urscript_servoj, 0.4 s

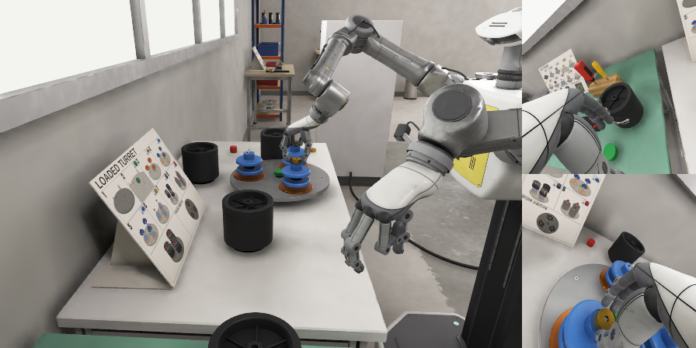R joints 116 49 -109 106 -104 68 -76, 606 -112 152, -1 -1 -100, 93 -36 0, 33, tips 14 26 134, 25 76 136, 7 76 136, -11 44 71. L joints 43 118 -46 129 73 -60 76, 502 550 235, 0 0 -100, -84 -54 0, 71, tips 12 -8 134, 26 -94 135, 7 -94 136, -11 -44 71. Torso joints 674. Base. Camera 651 1054 568, 6 -92 -38, -100 -6 0
servoj([2.0173, 0.8581, -1.8984, 1.8437, -1.8087, 1.1941, -1.3296]) # right
rq_move(173) # right
set_thumb([0.014, 0.026, 0.134]) # right
set_index([0.025, 0.076, 0.136]) # right
set_middle([0.007, 0.076, 0.136]) # right
set_ring([-0.011, 0.044, 0.071]) # right
servoj([0.7460, 2.0616, -0.7953, 2.2464, 1.2695, -1.0526, 1.3181]) # left
rq_move(81) # left
set_thumb([0.012, -0.008, 0.134]) # left
set_index([0.026, -0.094, 0.135]) # left
set_middle([0.007, -0.094, 0.136]) # left
set_ring([-0.011, -0.044, 0.071]) # left
set_torso([0.674])
set_base([0.000, 0.000, 0.0000])

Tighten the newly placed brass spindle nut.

servoj([1.9236, 1.0738, -1.8842, 1.8595, -1.6967, 0.6862, -2.2774]) # right
rq_move(174) # right
set_thumb([0.014, 0.027, 0.134]) # right
set_index([0.025, 0.075, 0.136]) # right
set_middle([0.007, 0.075, 0.136]) # right
servoj([0.7465, 2.0613, -0.7944, 2.2434, 1.2718, -1.0537, 1.3145]) # left
set_thumb([0.011, -0.008, 0.134]) # left
set_index([0.026, -0.095, 0.135]) # left
set_middle([0.007, -0.094, 0.135]) # left
set_ring([-0.011, -0.044, 0.070]) # left
set_torso([0.672])
